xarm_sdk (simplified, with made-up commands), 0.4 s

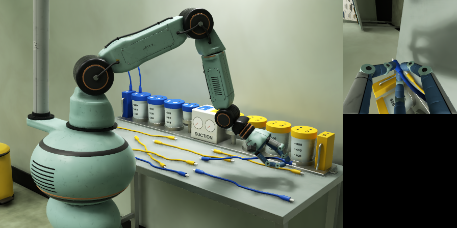R 441 -459 75, 26 -79 -55, 36 61 -71, 9, tips 0 -17 144, 9 4 144, -9 5 145. Base. Camera -991 -1172 676, 73 63 -27, 65 -76 0
arm.set_servo_cartesian([441.4, -459.1, 74.6, -128.0, 26.2, 179.1])
arm.set_gripper_position(53)
arm.move_thumb(0.0, -17.4, 143.9)
arm.move_index(9.1, 4.2, 144.2)
arm.move_middle(-8.8, 4.7, 144.7)
base.move(0.0, 0.0, 0.0)

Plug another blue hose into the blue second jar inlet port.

arm.set_servo_cartesian([451.2, -366.3, 107.0, -134.1, 31.2, 171.2])
arm.set_gripper_position(80)
arm.move_thumb(0.0, 1.0, 133.2)
arm.move_index(-20.9, -6.8, 121.2)
arm.move_middle(19.5, -9.4, 122.1)
base.move(0.0, 0.2, 0.0)
